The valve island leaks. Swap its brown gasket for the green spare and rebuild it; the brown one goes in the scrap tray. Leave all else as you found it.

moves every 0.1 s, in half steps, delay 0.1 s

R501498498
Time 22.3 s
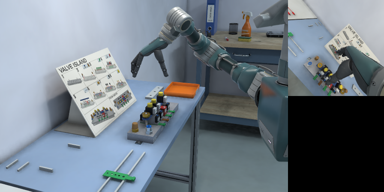C521 R505583527501600500400501503096t515488623i521606624m504606625r487607622l472604602e570575586

R501494498
R503484497e502488501
R503470497e503472503
R501456498e503458503
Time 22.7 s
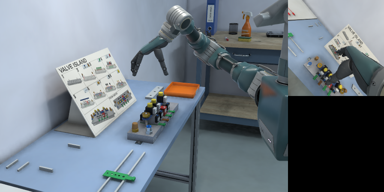C521 R505579527501600500400501503096t515488623i521606624m504606625r487607622l472604602e570572586

R501448498e502452501
R501442498e500452500
R503446497e500454500
R501450498e502456501
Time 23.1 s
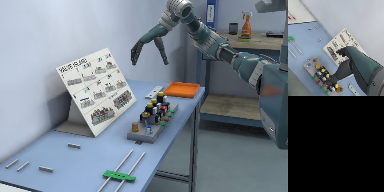C521 R505568527501600500400501502096t515488623i521606624m504606625r487607622l472604602e569561586

R502458500e503460503
R501456498e503460503
R503454497e502456501
R503452497e502456501
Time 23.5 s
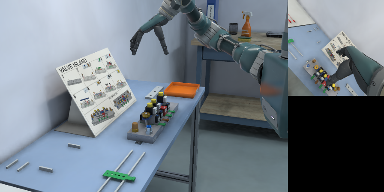C521 R505560527501600500400501502096t515488623i521606624m504606625r487607622l472604602e569552586

R501454498e502458501
R501458498e502460501
R501466498e505466505
R503480497e506476507
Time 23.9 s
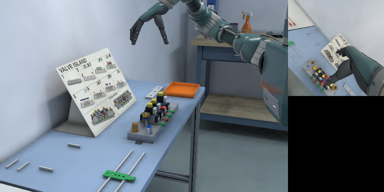C521 R504551527501600500400501502096t515488623i521606624m504606625r487607622l472604602e569543586

hold
hold
hold
hold
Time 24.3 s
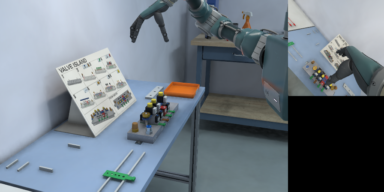C521 R505551527501600500400501503096t515488623i521606624m504606625r487607622l472604602e570542586

hold
B500502496
B501509485
B504520468
B506530452
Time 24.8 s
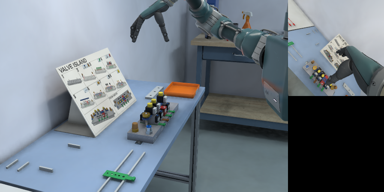C521 R506551529501600500400501507096t515488623i521606624m504606625r487607622l472604602e573542585

B508538439
B509542431
B509544427
B509543429
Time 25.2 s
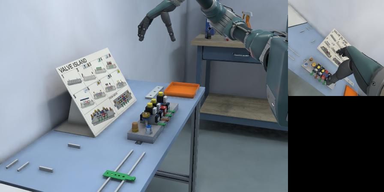C521 R514550532501600500403501523096t515488623i521606624m504606625r487607622l472604602e591542576

B509540434
B508535443
B505527456
R502500500 B503517473
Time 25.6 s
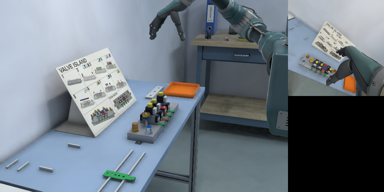C521 R522550535501600499408501540096t515488623i521606624m504606625r487607622l472604602e606542565

B501506489
hold
hold
hold
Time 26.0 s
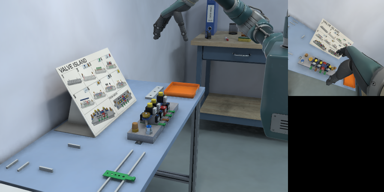C521 R524551537501600499410501543096t515488623i521606624m504606625r487607622l472604602e608542564

hold
hold
hold
hold
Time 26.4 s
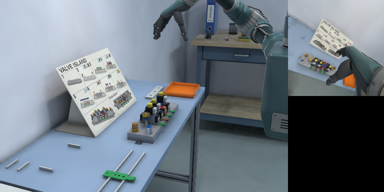C521 R524550536501600499410501543096t515488623i521606624m504606625r487607622l472604602e607542564

hold
Rr500498500
Ri501500500m501500500r500475500l501490505
Ri502500500m502500500r501445484l504460505
Ri502500500r502441459l507438483
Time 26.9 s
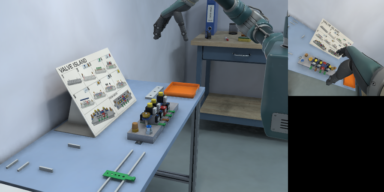C521 R524550536501600499410501543096t515488623i522605624m504606625r487591622l472598605e607542564

Rr502462446l506448457
Rr501488462l503476456
Rr501499484l500498474
Rl500500493
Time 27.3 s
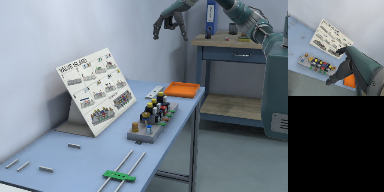C521 R524550536501600499410501543096t515488623i523606624m506606625r490540567l478538563e607542564

R499504496t500503501i500494501m500497500r500500499l500501496
R490526494500498500500t500509501i500488501m500491500r500500499
R482556492t500511501i501486501m500488500
R471584491500496500500t500511500i501488500m500488500
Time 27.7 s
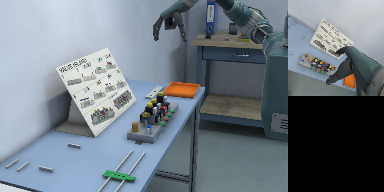C521 R523554536501600499409501542089t515494624i523596626m506600625r490540566l478539560e607544564

R465602491500494502500t500512500i500489500m500488500l501500500
R462610489500494502500t500512500i500489500m500488500
R464610487500494502500t500514500i500489500m501488500e497536503
R462608487500494502500t500512500i500488500m501488500e492534502
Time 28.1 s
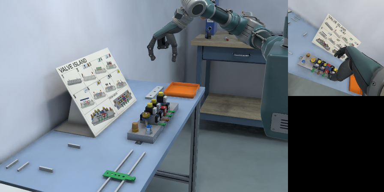C521 R514578534501600500408501538055t515511624i524580626m506583625r490540566l479539560e606552565

R462606489500494502500t500511500i500493500m500488500e488536501
R465602491t500509500i500494500m500495500e484538500
R468590490500496502500t500502500m500495500e485532500
R477566491t500503500m500497500
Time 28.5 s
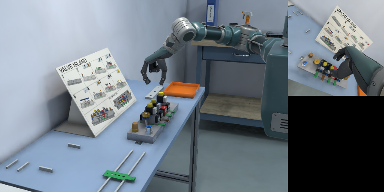C521 R507600532500600500406500535035t515522624i524571626m506573625r490540566l479539560e602559565

R488540495t500505499i500496499m500496499
R495516497t501520495i499490497m499490497r500500497l500500498
R499504496500498500500t500503500i500498500m500498500r500500499l500499500
Rt500495501i500504501m500502501r500500501
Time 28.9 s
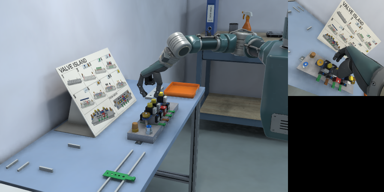C521 R505605532500600500406500535017t516533622i523564624m506565624r490540565l479539559e601561565

Rl500500501
Rr500500501
hold
hold
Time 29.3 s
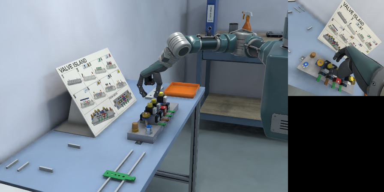C521 R505605532500600500406500534031t515524624i524570625m506569625r490540566l479539560e601561565

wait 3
R501498496
hold
hold
R501498498
hold
R501512498
R500532498i500499500
R500544498t500505500i500495500m500495500
R500542500
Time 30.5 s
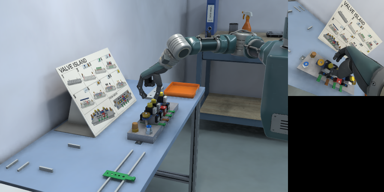C521 R505610532500600500406500534029t515524624i524569625m506569625r490540566l479539560e601563565

R501528498i500495500m500495500
R501512498t499500500i500499500m500499500
R501502496t500509498i499495499m500496499r500500499l500500499
Rt500501500i500499500m500499500r499500500l501500500
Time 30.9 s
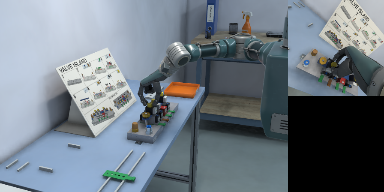C521 R505614532500600500406500534021t515528624i524564625m506564625r490540566l479539560e601565565

Rt500503500i500495500m500495500r499500500
Rt500496501m500501501
Ri500495500m500501500r501500500
Rt500503499i500498499m500498499
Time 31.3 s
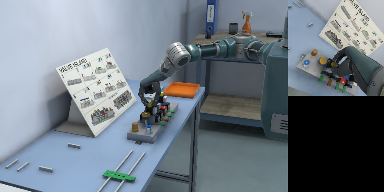C521 R505614532500600500406500534017t515529624i524560626m506562626r489540566l479539559e601565565

Rt502517495i499493497m500491496r500500498l500500498
Rt503529490i498487495m499485494r500500497l500500497
Rt502523492i498489496m499489495r500500497
Rt502521492r500500497l501501497
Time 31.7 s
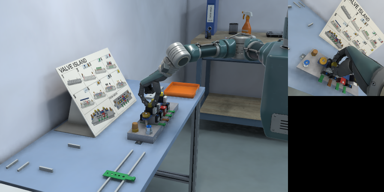C521 R505614532500600500406500534011t516533624i524558625m506560625r490540564l479539557e601565565

Rr500500497
Rm500489495r500500497l501501498
R501492498t501521492i498489496r500500497l500500498
R501484498
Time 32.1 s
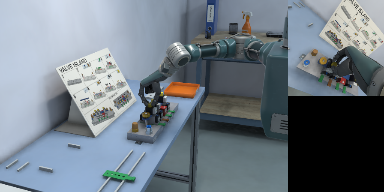C521 R505614532500600500406500534010t516533624i524558625m506560625r490540560l479540554e601565565

R501478498t501522491m500488494r500501497l500500498
R501476498t502525489i497487494m500486493l500501498
R501486498t503526489
Rt503527489r499501499l500501499
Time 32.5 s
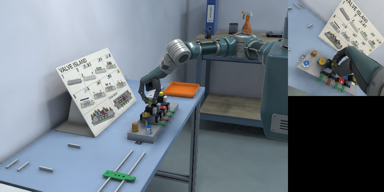C521 R505611532500600500406500534010t515533623i524557624m507560625r490541557l479541552e601564565

Rt503527488m499485493l500501499
hold
Rt503529487i497487495m498485493r500502499
hold
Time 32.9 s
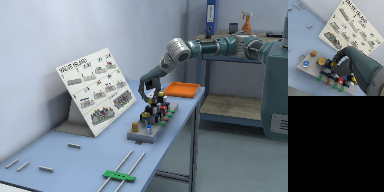C521 R505610532500600500406500534010t515533623i524557624m508560625r490541557l478542551e601564565

hold
R485484491t503525490i497488495m500486494
R467474486t502521492i498489496m500488495
R440488476t501518493i498491496m500489495
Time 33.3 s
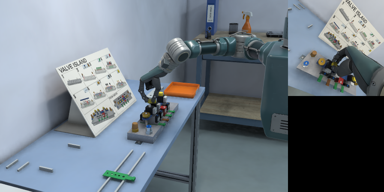C521 R503608531500600500406500534010t515534623i524558625m506561625r490543556l478542551e597563564

R425516472t501516494i498492497m499490495
R420544471t501514496i498493498m500491496e424514476
R427564473t501513496
R432574476500502502500i499494498
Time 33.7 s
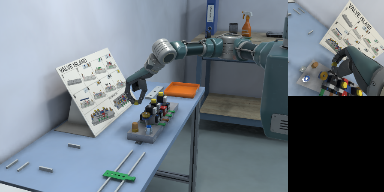C521 R486615526501600500406501533011t515532624i523558625m506560625r490543556l478542551e582566559

R434576476t501513496m500492497
R436576475
R443572478i499495498m499493497
R461562485t501512496
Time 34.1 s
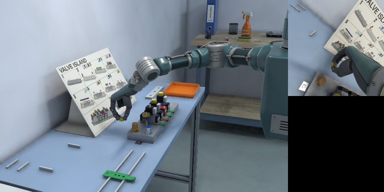C521 R473631521501600500406501534012t515532624i524558625m506560625r490543556l478542551e569574552

R479550491
R495534495e494512491
R500518498t501509498i499496499m500495498
R502506500t500503499i500499499m500498499
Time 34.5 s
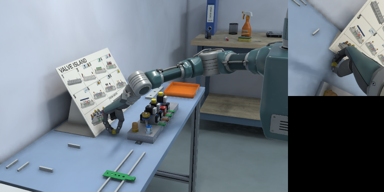C521 R470639520500600500406500534011t515532624i524558625m506560625r490543556l478542551e567577550

R501504498t500499500i500501500m500501500
Rt500499500i500501500
Rt500499500i500502500m500502500
Rt500498500i500503500m500502500
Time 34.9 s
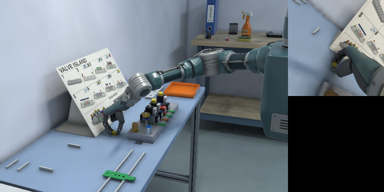C521 R470640520500600500406500534015t515530624i524559625m506562625r490543556l478542551e567577549

Rt500494500i500508500m500507500r500499501l500499501
Rt500494500i500508500m500507500r500499502
Ri500507500r500498506l501498505
R502492500m501502500r500499504l501499504
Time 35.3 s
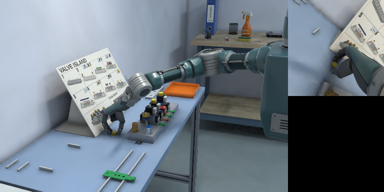C521 R470640520500600500406500534028t514525624i524567625m506569625r490542557l478541552e567577549

R501466498
R509438502r500498503l500499504
R526418512r500498503l500499504
R548414525r500499503
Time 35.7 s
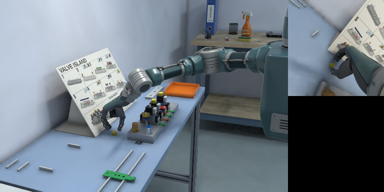C521 R471631521500600500406500534030t514524624i524570625m507570625r490540563l479539557e569573552

R564414533r500500502e562458540
R574422539e570456540
R579426542r500501501
R582434545r500501501
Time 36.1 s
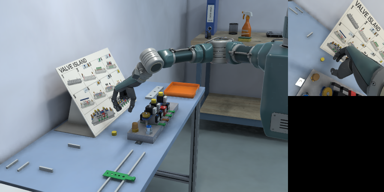C521 R486613530499600500406499535030t514524624i524570625m507570625r490539565l478539559e584565560

R586440546
R589454547
R584474544
R570500538
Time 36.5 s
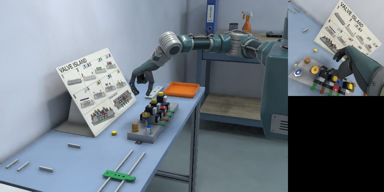C521 R502603539499600500406500535030t514524624i524570625m507570625r490540566l478539559e603561565

R540538521e550508504
R514562505t501503500i500498500m500496500e521512501
R499558496t501504500i500497500m500495500
R500534498m500495500
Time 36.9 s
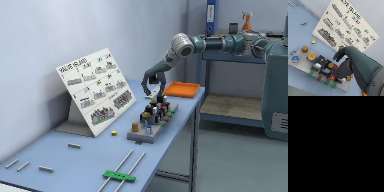C521 R509611543500600500406500534028t515525624i524569625m507568625r490540566l478539559e609563566

R501512498t500503501i500497501
Rt500503501i500497501
Rt500501500i499500500m500498500
Rt501510497i499495498m499493498r500500499l501500499
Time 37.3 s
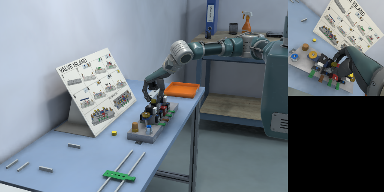C521 R509614543500600500406500534020t515529625i524565626m507564625r490540566l478539559e610564566

Rt500504500i500495500m500497500r500500501l501500500
Rt499498500i500497500m500501500
Ri500497501r500500501l500500501
Ri500495500
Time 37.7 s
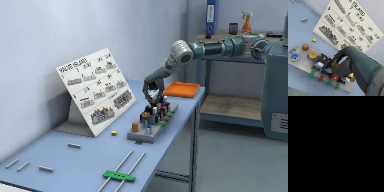C521 R509614543500600500406500534016t515530624i524561625m506563625r490540566l479539559e610564566

Rt500499500
Rt501509498i499496498m500496499r500500499l500500499
R501500498t502520494i498492496m499491496r500500497l500500497
Rt502518495m499492497l501500497
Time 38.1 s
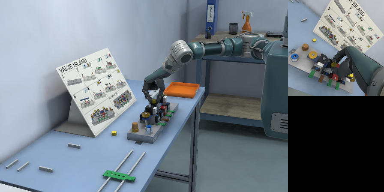C521 R509614543500600500406500534012t515532624i523559625m506561624r490540565l479539559e610564566

Rt501515495r500500497
R500496498t501518494i499491497m500493497r500500497l501501497
R501488498t502520493i498489496m500491496r500500497
R501482498r500500497
